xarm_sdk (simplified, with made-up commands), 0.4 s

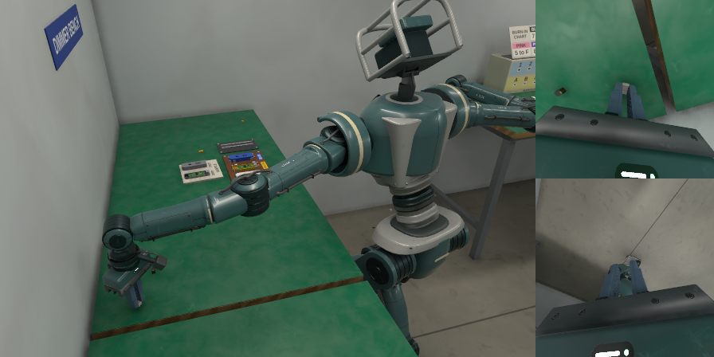R 180 -457 885, 0 -1 -100, -86 -51 0, 19. L 53 825 823, 2 -1 -100, -58 81 -2, 10. Base. Camera -718 905 1560, 74 -44 -50, -52 -85 -2
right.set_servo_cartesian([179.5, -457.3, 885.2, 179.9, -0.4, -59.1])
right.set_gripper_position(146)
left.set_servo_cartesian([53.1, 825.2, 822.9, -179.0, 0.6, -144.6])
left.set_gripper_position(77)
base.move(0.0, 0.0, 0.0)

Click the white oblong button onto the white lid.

right.set_servo_cartesian([179.5, -457.5, 885.1, 179.9, -0.4, -59.1])
left.set_servo_cartesian([81.8, 783.2, 864.8, -179.2, 0.6, -154.4])
left.set_gripper_position(50)
base.move(0.1, 0.0, 0.0)
